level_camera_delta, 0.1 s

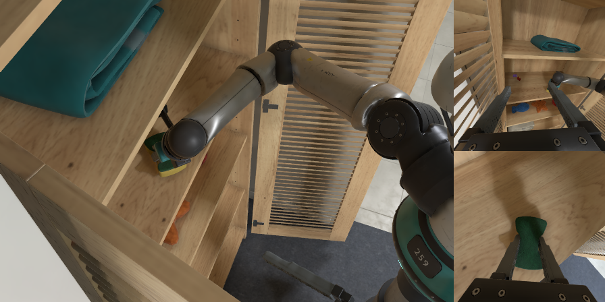R -143 949 641, -29 85 43, 88 6 48, 36. L 29 618 211, -75 29 60, 56 -22 80, 80. Camera 969, 0 83 56, 100 1 0

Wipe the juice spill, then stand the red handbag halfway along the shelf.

R477503487499500500497 L499500500
